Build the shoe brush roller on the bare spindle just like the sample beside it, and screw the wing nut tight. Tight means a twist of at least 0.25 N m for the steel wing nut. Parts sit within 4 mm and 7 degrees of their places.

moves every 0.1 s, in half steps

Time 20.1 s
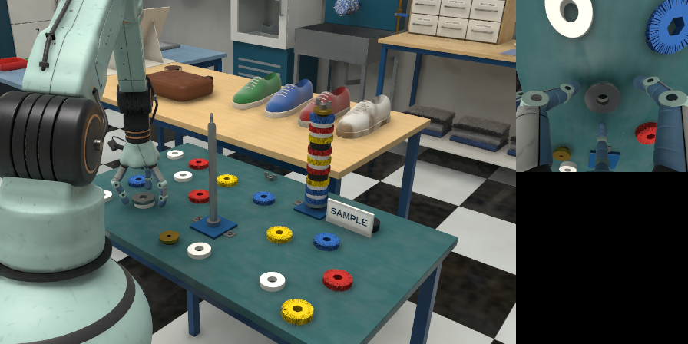C524 R432642541500600500589500546092t500457646i551529647m448530647e438506493

Ri503502500
R502498501i505503501m494503500
R507488503503496499500i505503501
R516474504505490498500i505503500m497502500
R535456510508482497500i505503500
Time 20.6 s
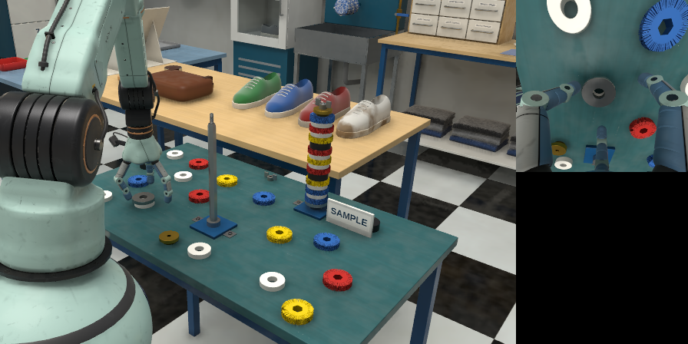C524 R435638541500600503586498551103t500457646i558534648m441534647e439504492

R551442517512474498500i505503500
R558438522514468497500i505503500
R556444521514466497500i505503500
R552450521514466497500i505503499
R549452522514466497500i505503499
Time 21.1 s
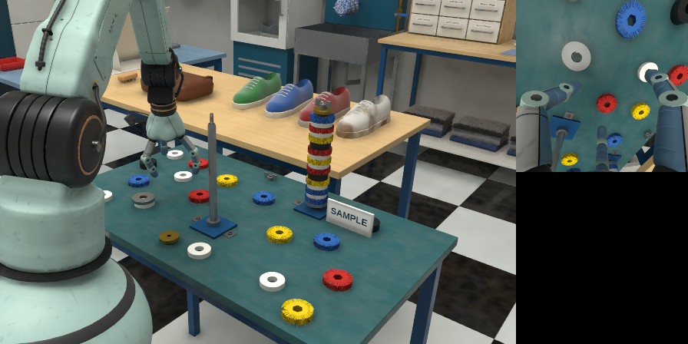C524 R449623548499599516567489574110t500457646i567538648m440534646e446494483

R541456521515464500500i505503499
R534460518514464502500
R526466515516466502500
R519472512518468503500
R505480509521470507500
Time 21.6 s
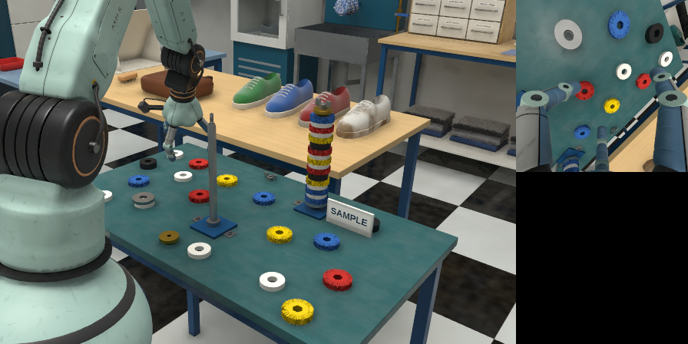C524 R456613552490595530542477588114t500457646i571541647m440534646e452489477

R492490503522472509500t500501500
R476506496522478509500
R461518488522484509500
R454526481520490508500
R452534476518494509500
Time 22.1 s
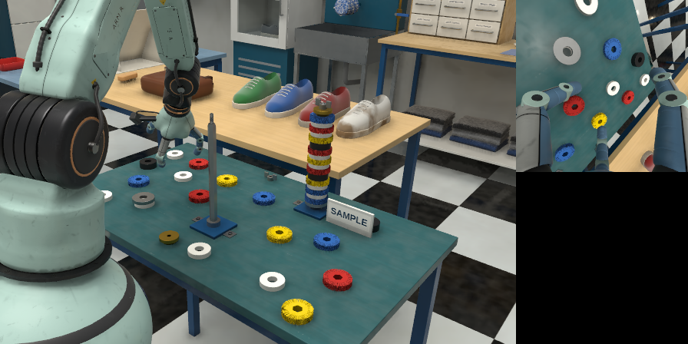C524 R447617550476586545530462587113t500458646i571541647m440534646e454489475

R450540475516496509500
R448544474516498509500
R438552466516498509500
R432560459516498509500
R441556460513500505500
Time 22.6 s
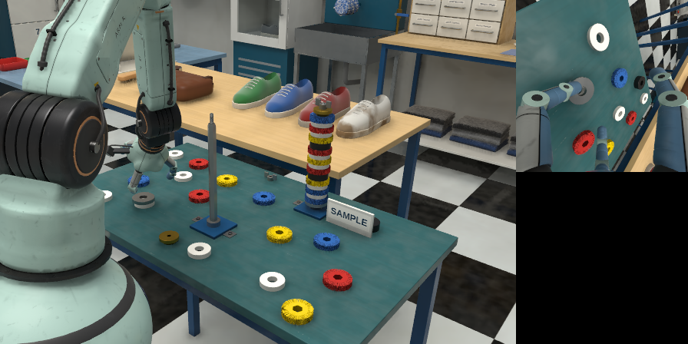C524 R431630541469577556532453582113t500458646i571541647m440534646e452496483

R455544468509498504500
R470528479
R481516488
R490508494502500501500
R495506496
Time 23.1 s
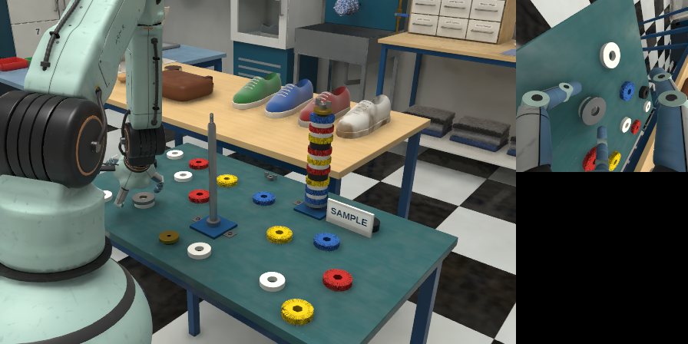C524 R425636537468574559532450580113t500458646i571541647m440534646e449503489

R498502499
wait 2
R500500500
Rt500511500
Rt500512502
Rt500512502
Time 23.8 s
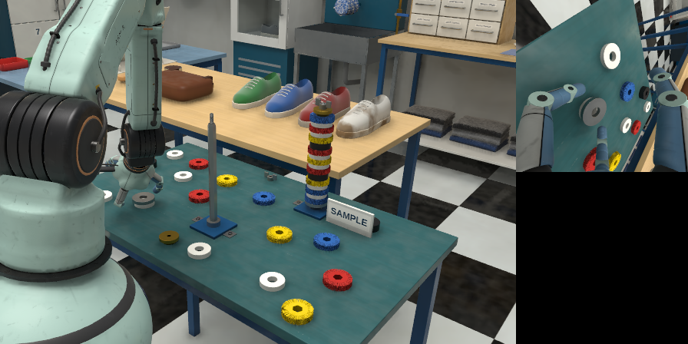C524 R424636537468574559532450580107t500466647i571541647m440534646e449503489

Rt500513501
Rt500515499
hold
hold
Rt500502499
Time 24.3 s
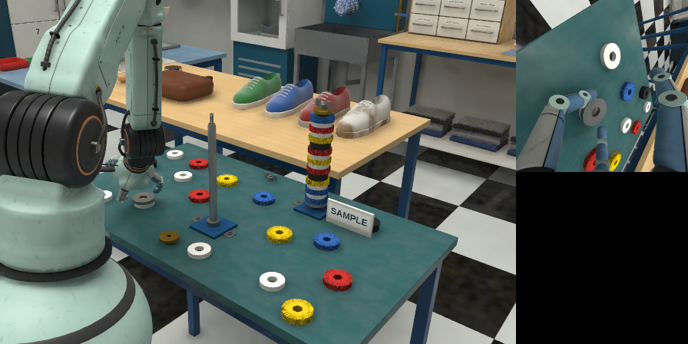C524 R424636537468574559532450580096t500484647i571541647m440534646e449503489

hold
hold
hold
R506508507
R513516512500498500500
R511524511
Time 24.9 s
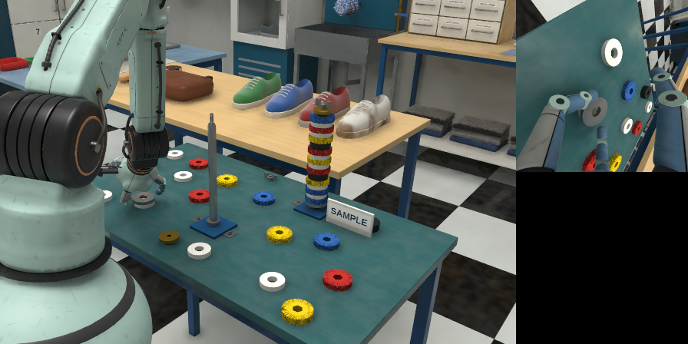C524 R426638538468574559532450581095t500484647i571541647m440534646e450505490

R505526504
R500518500
R500506500
hold
hold
Rm514492502
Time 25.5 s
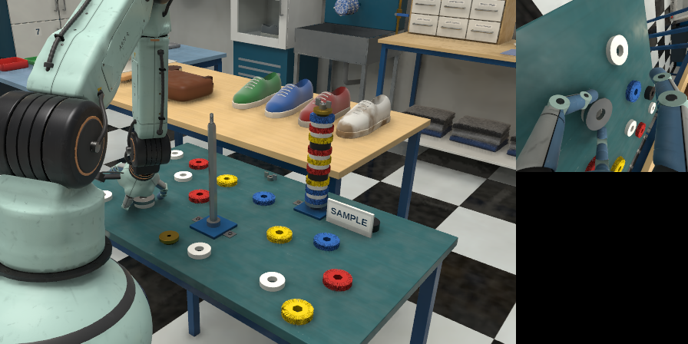C524 R426642539467574559531450581095t500484647i571541647m441534647e451508493

hold
Rm512493501
Rm510494500
Rt500502500m512493500
hold
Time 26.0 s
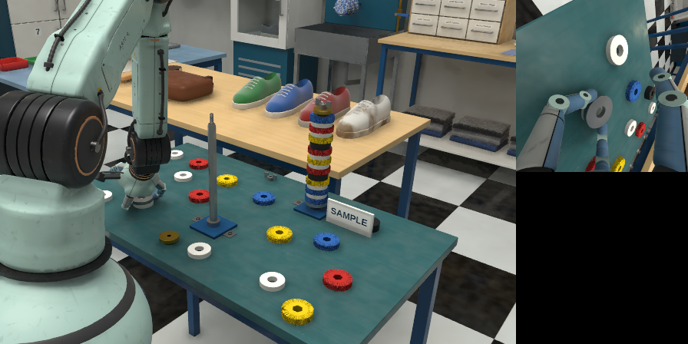C524 R426641539467574559532450581088t500483647i571541647m452529648e451508493

Rt500505499
Rt500506498
Rt500507497
hold
hold
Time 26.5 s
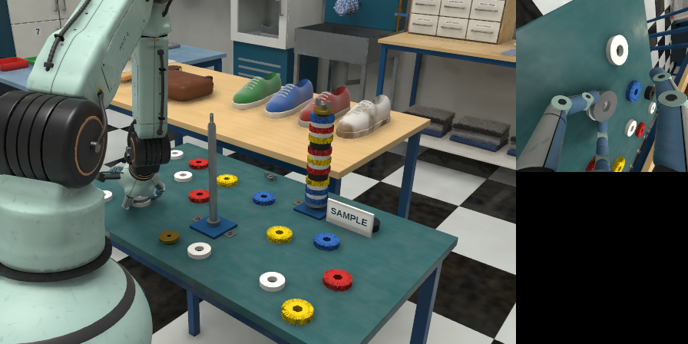C524 R426642539467574559531450581081t500487646i571541647m457526648e451508493

hold
R501484498
R503466497
R512440492t500495502m504497500
R521416487t500495502
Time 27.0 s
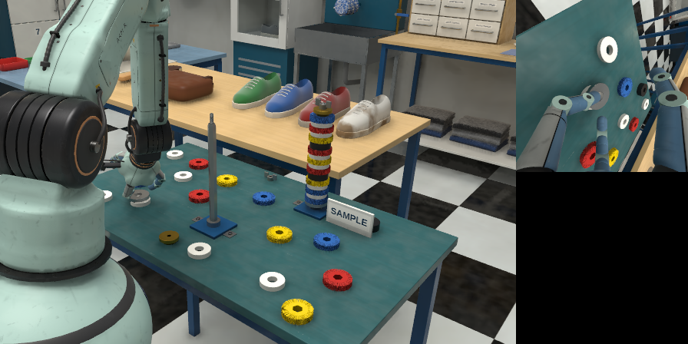C524 R428632538468574559532450581077t500487646i571541647m461522648e451501488

R528408479500498500500
R521440485
hold
hold
R491510505
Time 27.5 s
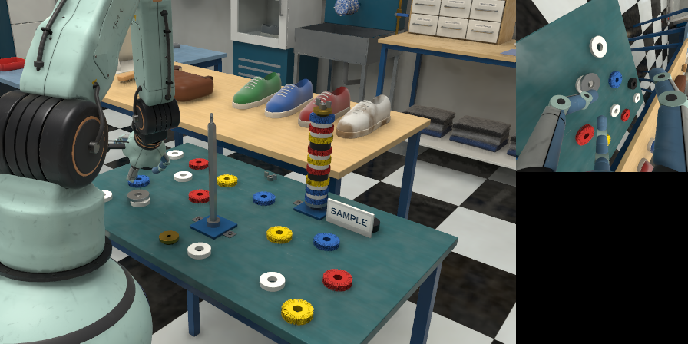C524 R431622536467574559531450581078t500485647i571541647m462522648e452490478

R482522508
R469540518500502500500
R459554526
R461552525
R473540517
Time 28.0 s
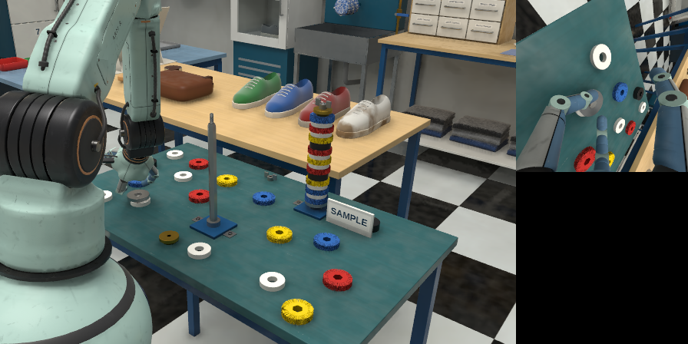C524 R423633541467574559531450581078t500485647i571541647m462522648e448500487

R485526509
R493514506
R495508502
hold
hold
hold
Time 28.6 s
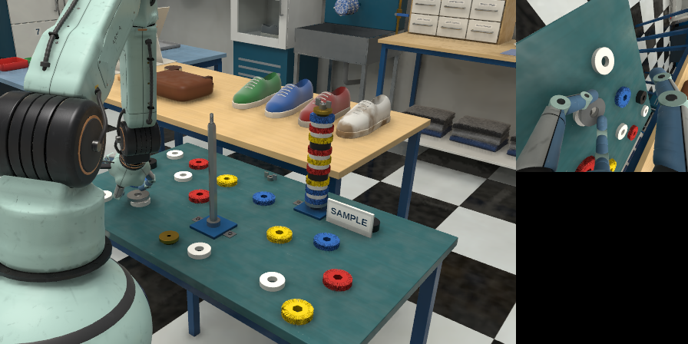C524 R421636542468574559532450581078t500485647i571541647m462522648e446504491

Rm484509500
hold
Rm484509499
Rm489506498
Rm493504498
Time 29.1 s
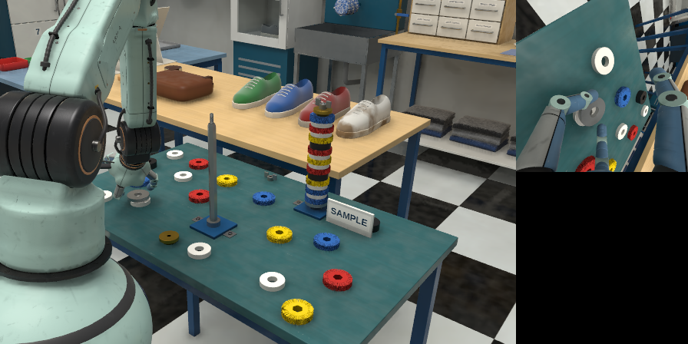C524 R421636542468574559532450581093t500485647i571541647m443533648e446504491

hold
hold
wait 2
R507510503498502499500
R513520505
R509526504
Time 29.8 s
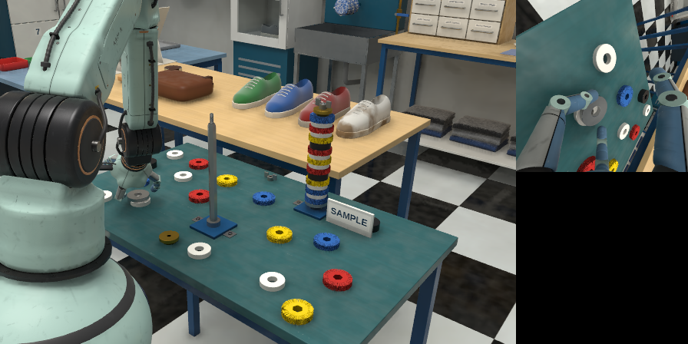C524 R422638543468575559532450581095t500485647i571541647m440534647e447506492

R504524502
R500516500
R500506500
hold
hold
Rm509495501
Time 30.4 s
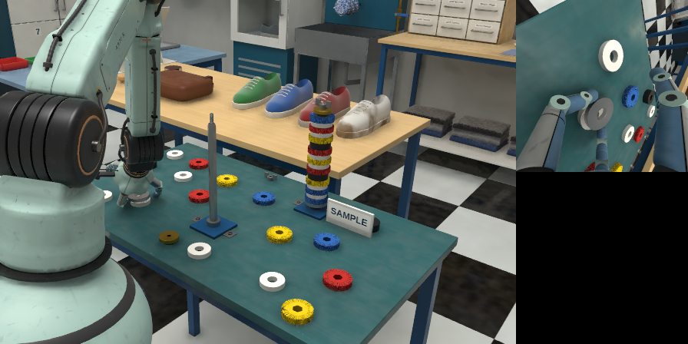C524 R423642543468575558532450581095t500485647i571541647m440534647e447509494

Rm514492502
Rm513493501
Rm510495500
Rm511494499
Rt500502499m514492500
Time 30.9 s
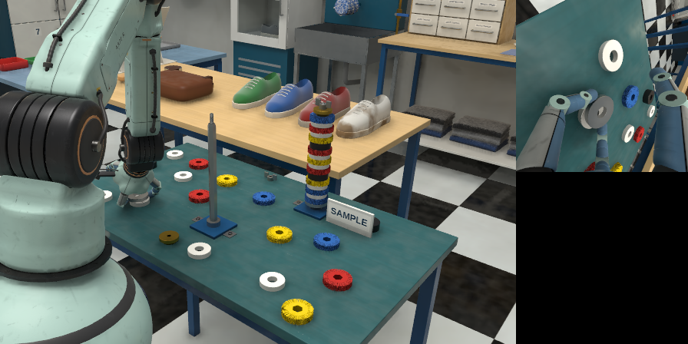C524 R423642543468575558532450581087t500483647i571541647m452528647e447509494

Rt500503498m515490499
Rt500504497m515490499
Rt500505497m512491498
Rt500506497m509492498
Rt500508497m506492498
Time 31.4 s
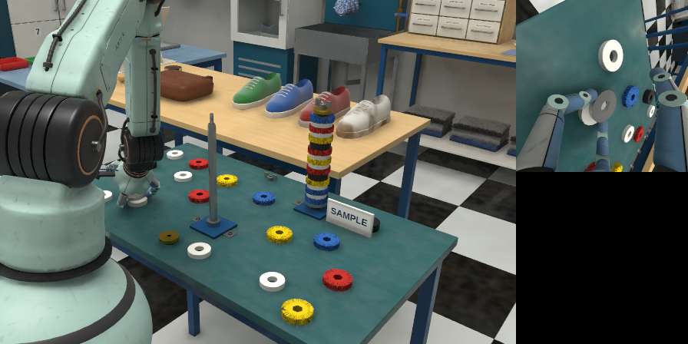C524 R423642543468575559532450581082t500483646i571541647m459525647e447509494

Rt500509498m503492498
Rt500509498m502492498
Rt500504500m492502500
Rt500497502m485510499
Rt500491504m486512499
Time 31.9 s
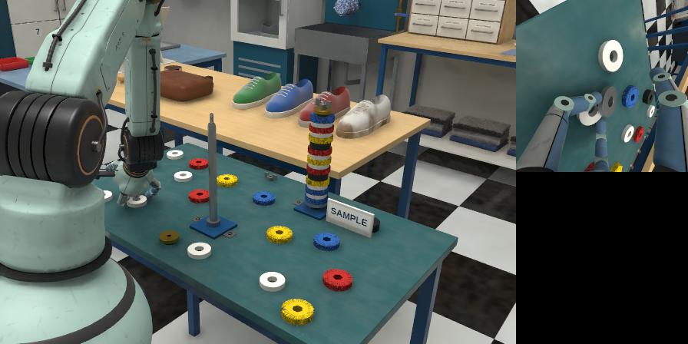C524 R423642543468575559532450581078t500491645i571541647m455523646e447509494

Rt500484505m488510499
Rt500482504m494504501
Rt500483504m497502502
Rt500484503m499500501
Rt500499500
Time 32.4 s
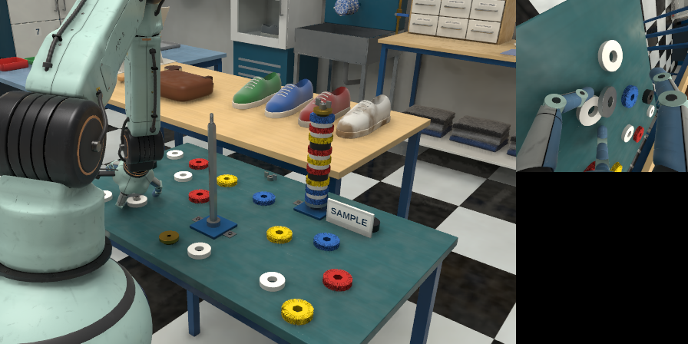C524 R423642543468575559532450581100t500477648i571541647m441535647e447508493

Rt500507499
Rt500514497
Rt500515496
Rt500504499
Rt500497501
